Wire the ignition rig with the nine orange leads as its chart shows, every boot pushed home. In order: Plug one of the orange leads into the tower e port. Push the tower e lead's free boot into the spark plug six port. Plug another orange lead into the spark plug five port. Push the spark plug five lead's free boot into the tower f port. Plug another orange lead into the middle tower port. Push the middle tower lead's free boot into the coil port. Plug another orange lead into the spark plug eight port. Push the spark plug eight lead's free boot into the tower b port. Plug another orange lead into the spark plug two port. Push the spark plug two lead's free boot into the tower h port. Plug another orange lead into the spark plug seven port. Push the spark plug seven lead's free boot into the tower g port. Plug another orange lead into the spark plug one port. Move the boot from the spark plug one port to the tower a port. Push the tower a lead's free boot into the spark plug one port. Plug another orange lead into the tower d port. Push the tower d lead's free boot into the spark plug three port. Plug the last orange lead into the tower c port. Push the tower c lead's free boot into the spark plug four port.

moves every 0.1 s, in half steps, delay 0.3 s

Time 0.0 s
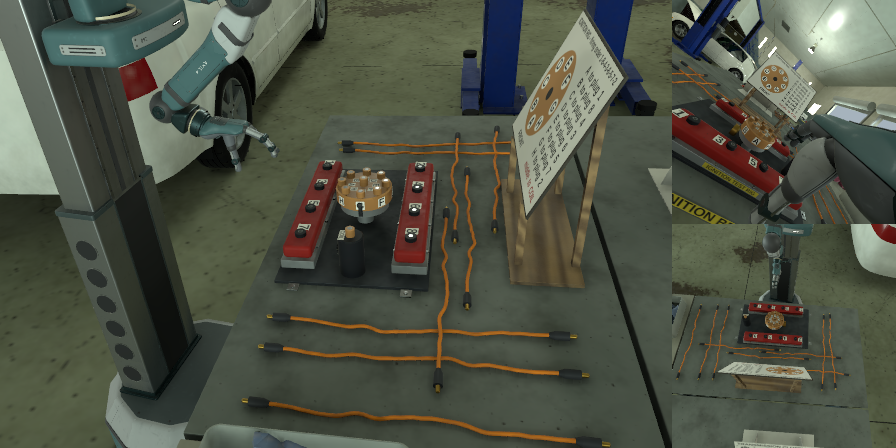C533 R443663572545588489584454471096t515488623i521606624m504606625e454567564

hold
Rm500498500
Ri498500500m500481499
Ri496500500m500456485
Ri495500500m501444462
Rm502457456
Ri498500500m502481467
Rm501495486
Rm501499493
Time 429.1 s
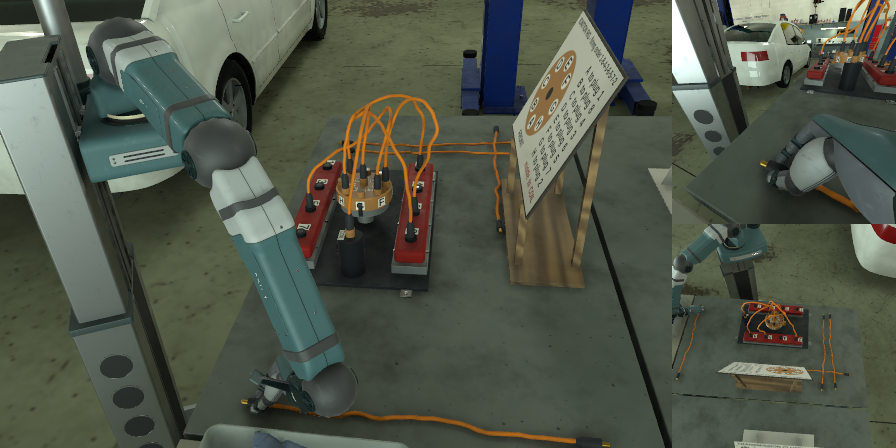C533 R454702425435576503512506599006t515531625i516559625m506544573e455595440

R500506500
R500508500
hold
hold
Rt500507498i500496499m500500499
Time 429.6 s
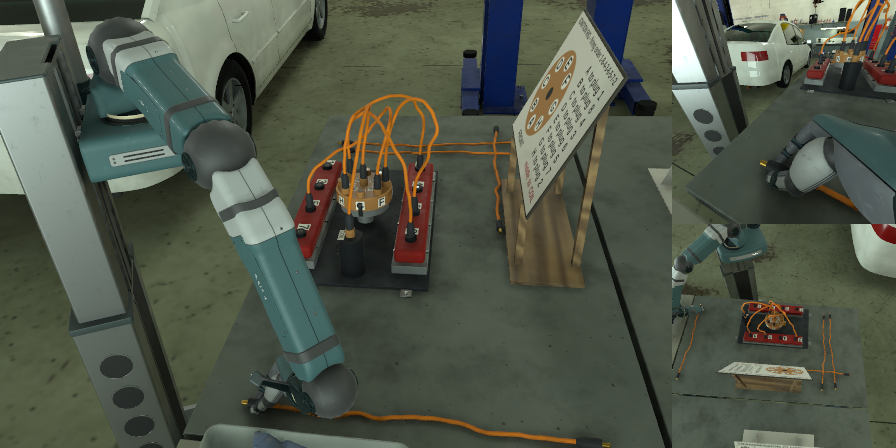C533 R454703425435576504512506599006t515530625i516558625m506544572e454596440

R500506500t501517495i502487496m500500498
R500508500t502528490i504476490m500500497
Rt503534485i506469484m500500497
R499508501m500500497
Rm500500497
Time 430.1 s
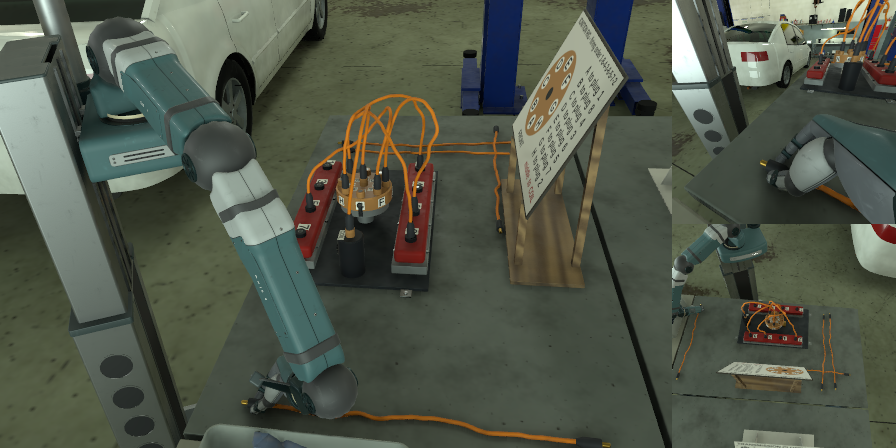C533 R454703424435576504512506599004t516532624i516557625m506544570e454596440

Rm500500497
Rm500500497
hold
Rm500500497
hold
R500496503
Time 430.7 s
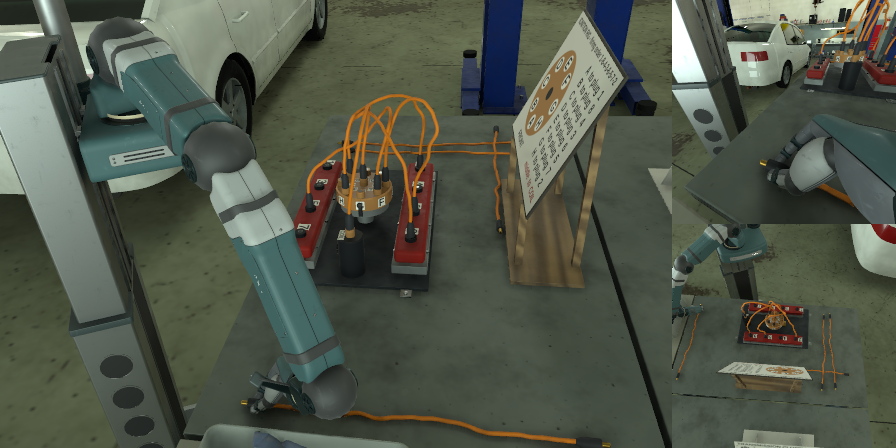C533 R454703424435576504512506599003t516533624i517557625m507544565e454596440

R500482506499500499500
R505462512494498497500
R510444522491496498500
R515432540484494497500
R520428556478492494500
R522430568477490490500
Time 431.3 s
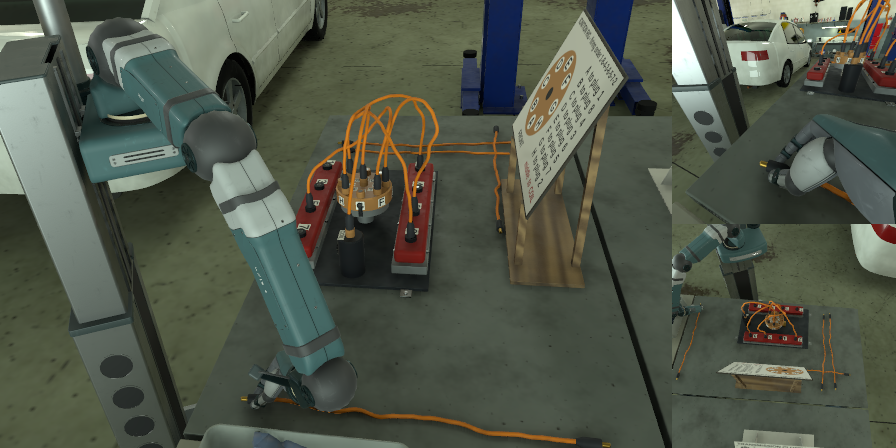C533 R455700426435576502512508599003t514533624i516557625m507544563e456589440

R522436574475488489500
R523444580477488487500t507532485m500501500
R524448581477486484500
R523454582479484484500
R521456584481482483500
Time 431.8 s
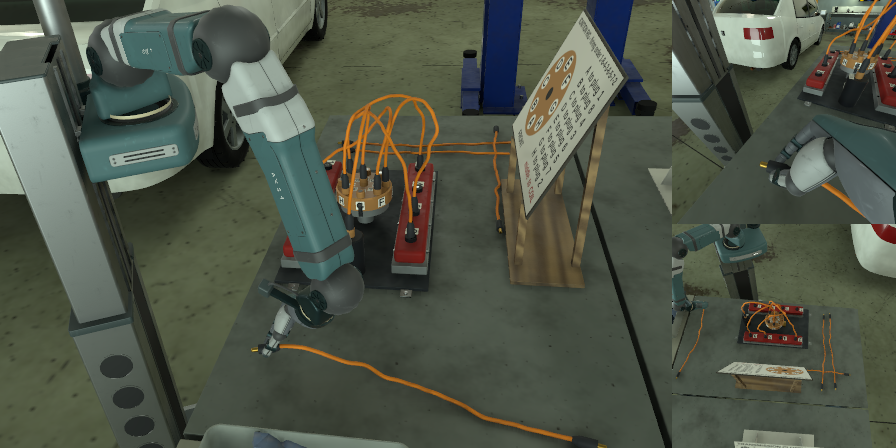C533 R461682440441579482505525597003t513533624i516557625m507544563e465557449

R521460584483480482500
R521464584485478481500
R520468585488476481500
R519470587489476482500
R519474587492474482500
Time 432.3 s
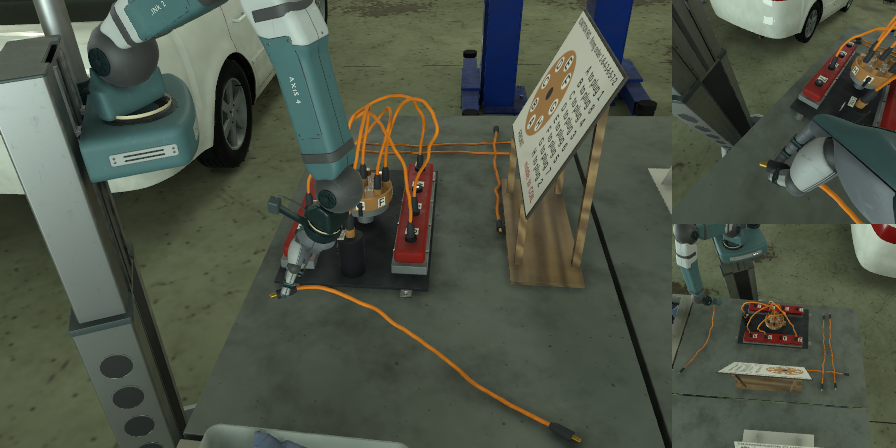C533 R469670464460581456495545589003t514533624i516558625m507545563e470530476

R519476587493472481500
R516480587496472480500
R516484587496472480500
R516488587499472480500
R515492588500472479500
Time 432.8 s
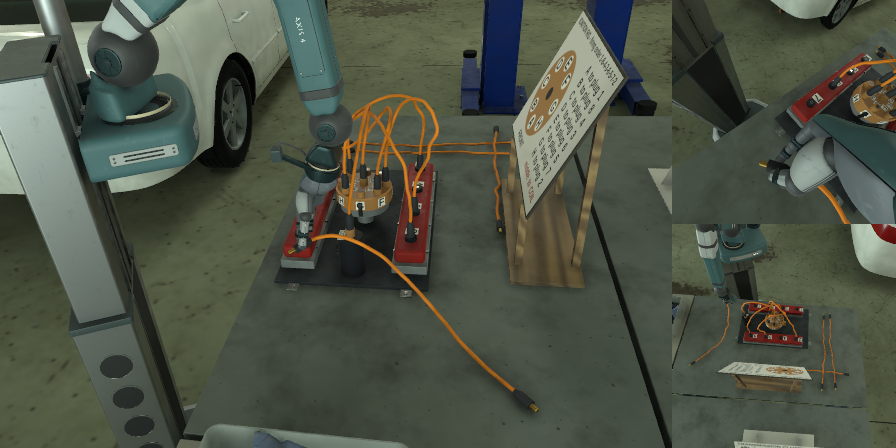C533 R475662488486581443483555582003t514533624i516558625m507545563e468519500

R516496590502474477500
R518498591503478476500
R522498589507484471500
R527500589511490464500
R536502589518498457500
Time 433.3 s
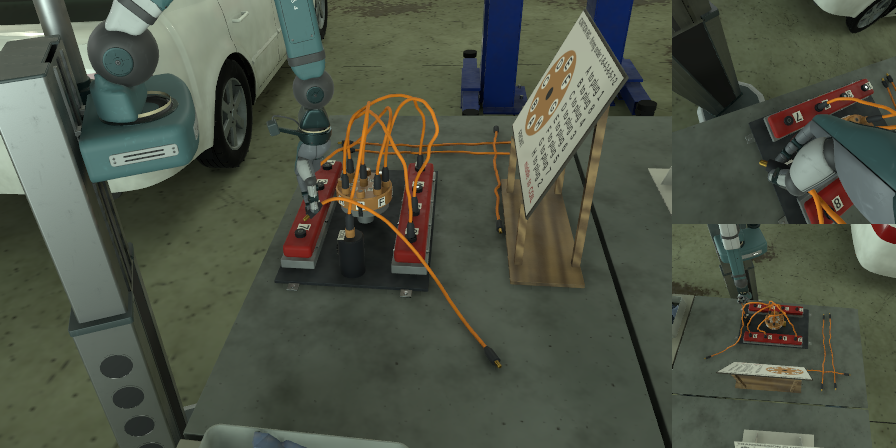C533 R480660512515580442475560576003t516533624i516558625m507545563e463515520

R541502586526506450500
R542504578534514447500
R545504570541520445500t497531485
R543508560545522449500
R540512552546520452500
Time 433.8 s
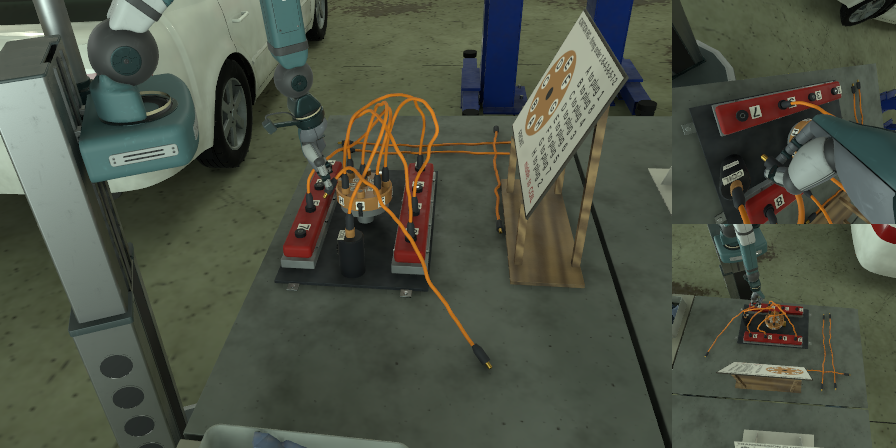C533 R490660534545576454495554584003t522533624i516558625m507545563e461516532

R530520541542514460500
R521526530536510465500t498532486i506467483
R514528518526506475500
R508528510516502482500
R506520503
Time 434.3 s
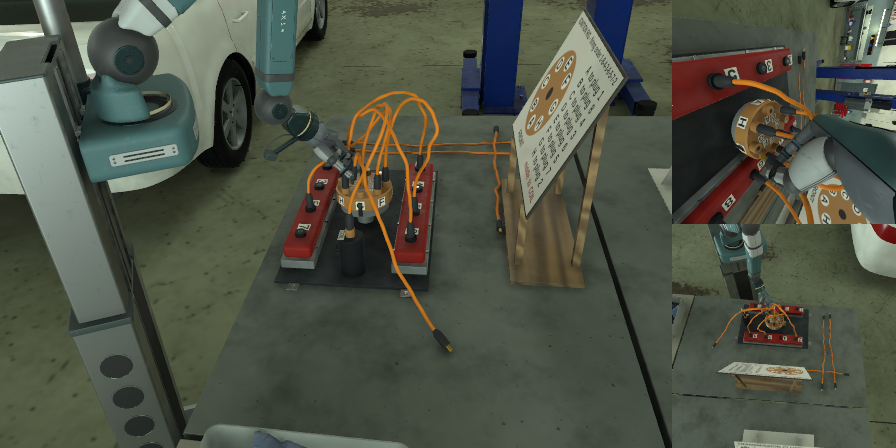C533 R500662547566568470524519595003t521534624i516558625m507545563e470530539

R504514498500500497500t499533485i507466482
hold
R505508494
hold
hold
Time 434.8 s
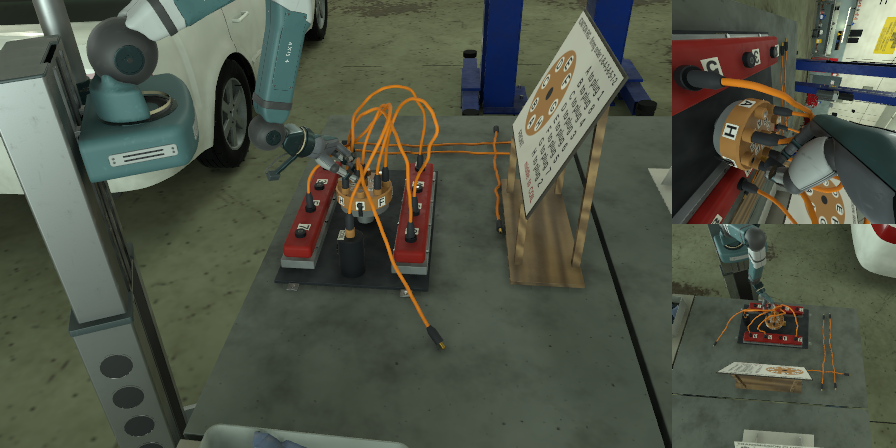C533 R502666551575563477528502596003t521533624i516557626m507545563e476543544

hold
hold
hold
hold
hold
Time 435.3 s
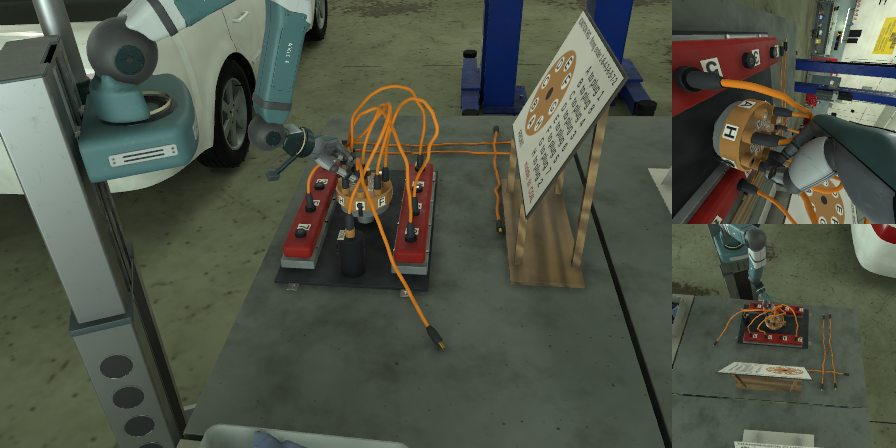C533 R502666551575563477528501596003t521533624i516557626m507545563e476543544

hold
hold
hold
hold
hold
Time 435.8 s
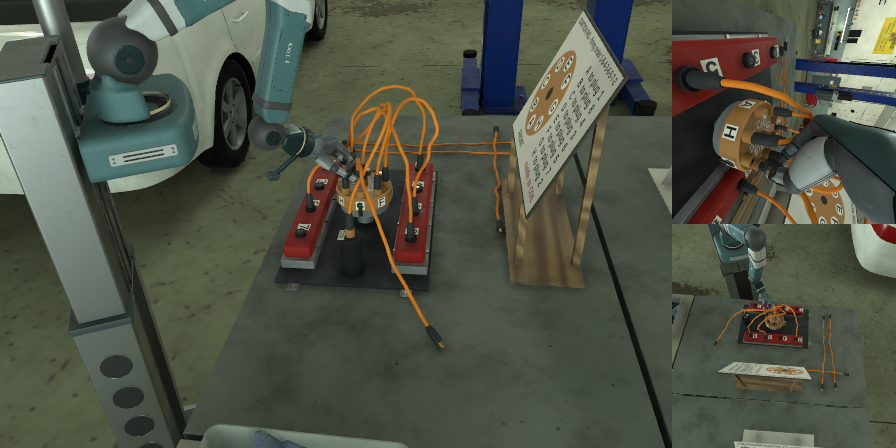C533 R502666551575563477528501596003t521533624i516557626m507545563e476543544

hold
hold
R505496491495500503500
R504484490492500506500
R499474483485500516500
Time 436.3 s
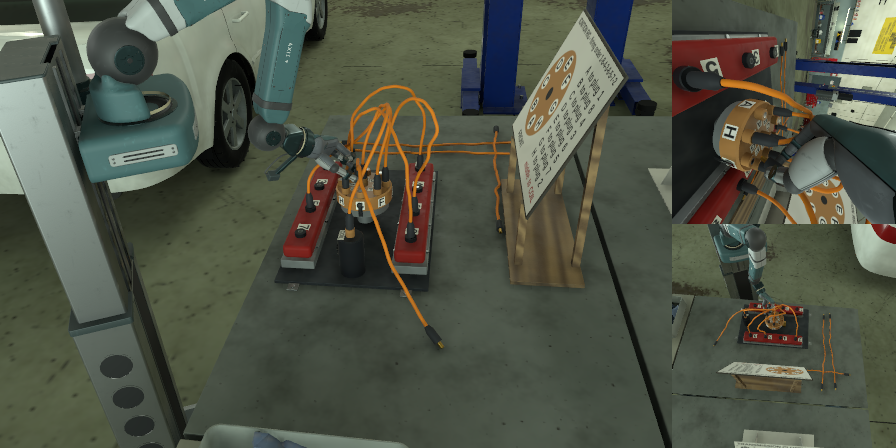C533 R502666551575563477528501596003t521533624i516557626m507545563e476543544

R496466478480500525500
R491460471472498534500
R487462467468496541500
R485468465470496543500
R487474467474498538500
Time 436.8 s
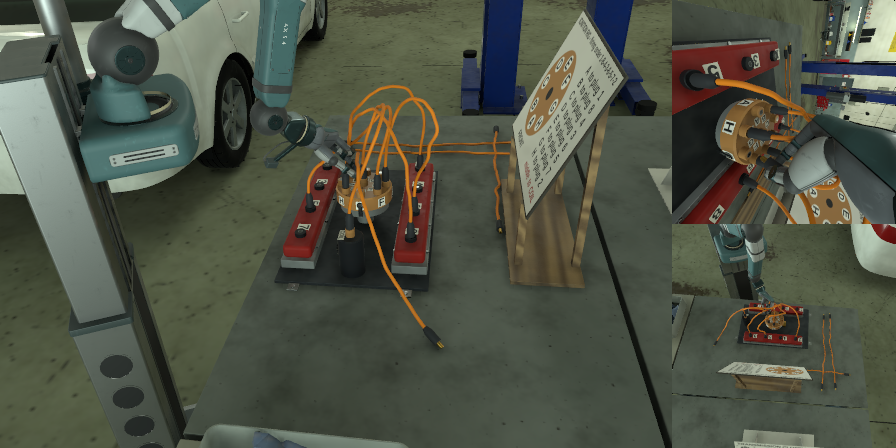C533 R501660548567569471526515595003t521533624i516557626m507545563e467526538

R490482472479498532500
R493488478484498523500
R496494486492498515500
R500498494496500507500
R500500497
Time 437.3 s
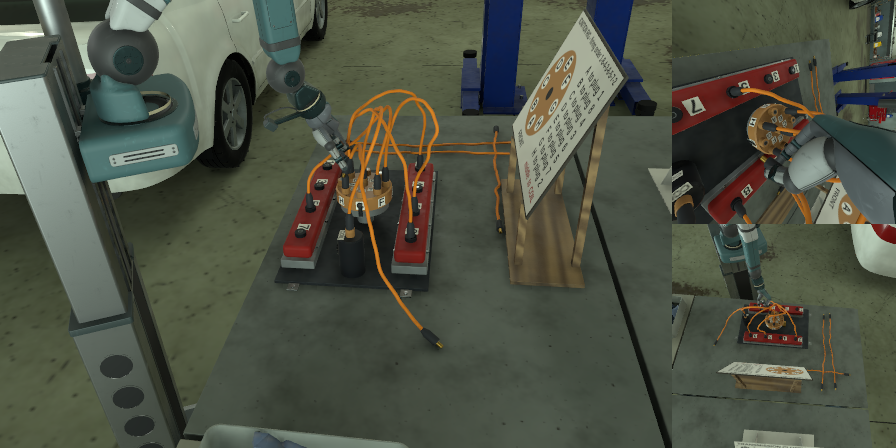C533 R497654541546578458515540590003t522533624i516557626m507545563e457512531

hold
R500500497
hold
B493500499
B480500496
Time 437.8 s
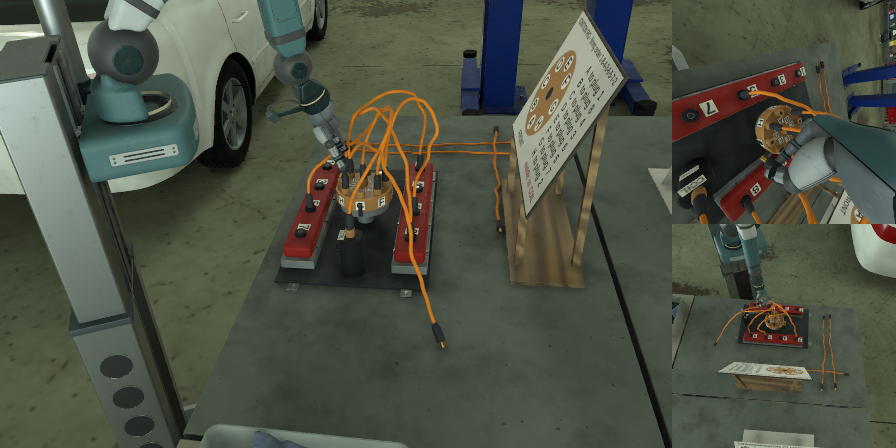C533 R496653540541579455511545589003t522533624i516557626m507545563e456511530

B464500496
B452500496
B443500495
B440500492
B441500492
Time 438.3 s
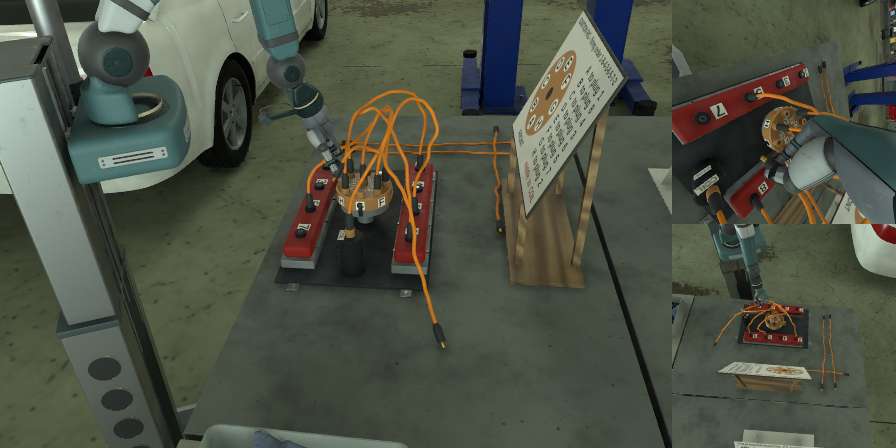C533 R487653535540579454513545588003t522533624i516557626m507545563e444511525

B447500492
B457500493
B471500495
R507502501500500500500 B486499498
hold
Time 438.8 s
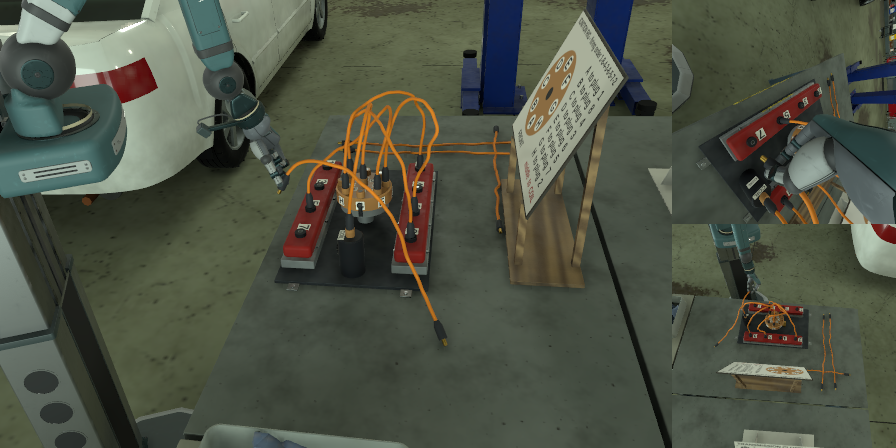C533 R459653525539579453516545588003t521533624i516557626m507545563e417511516

hold
hold
hold
hold
hold
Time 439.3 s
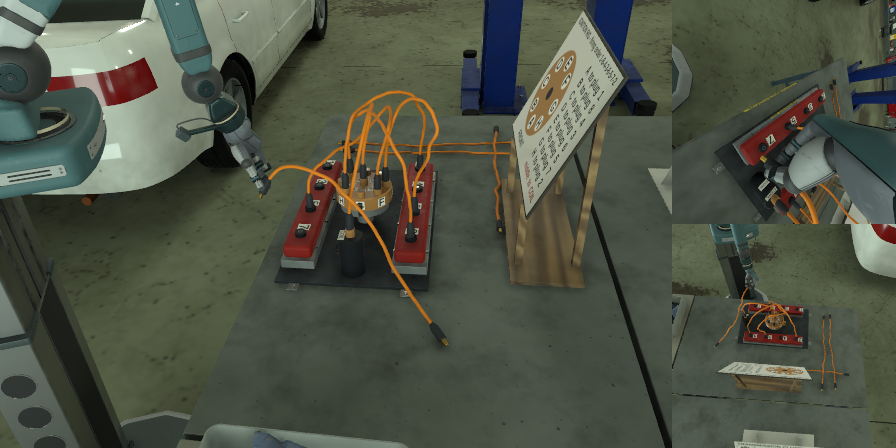C533 R455653524539579453516545588003t521533624i516557626m507545563e414511516

hold
R499500499
hold
hold
B500500500
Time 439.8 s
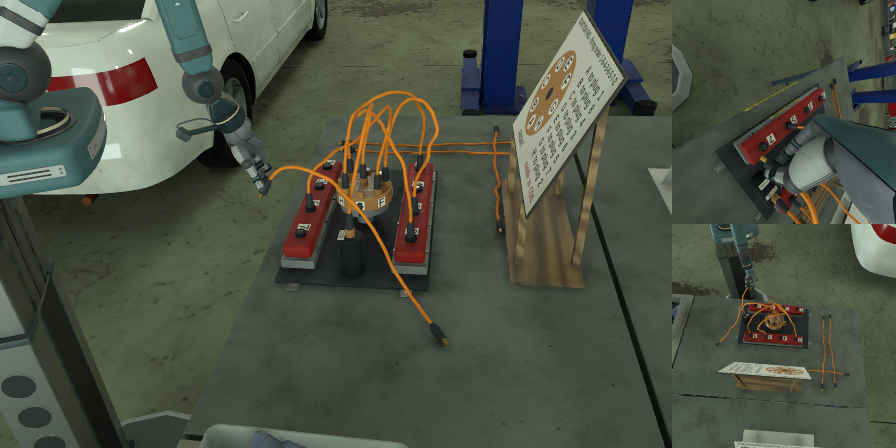C533 R455653523539579453516545588003t521533624i516557626m507545563e414511515

hold
hold
hold
hold
hold
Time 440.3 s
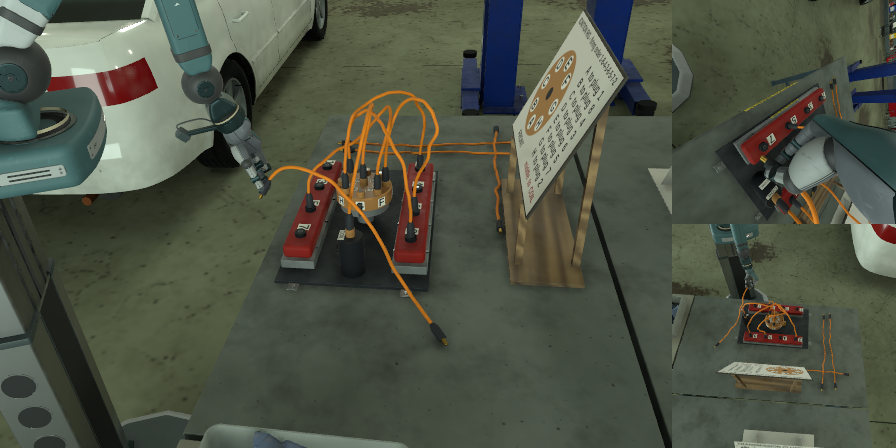C533 R454653523539579453517545588003t521533624i516557626m507545563e414511515

hold
R506508503501498493500
R513520506505496486500
R522534512506494476500
R528548517508490467500
